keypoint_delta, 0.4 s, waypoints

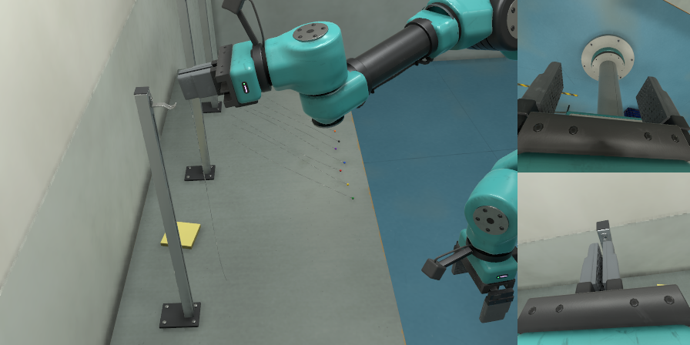R -127 404 737, -98 18 1, 1 1 100, 4. L 320 761 626, 0 100 0, -16 0 99, 94. Camera 942, -4 62 79, 100 6 0

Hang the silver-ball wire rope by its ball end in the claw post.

R485507500499499505499499496 L500500500
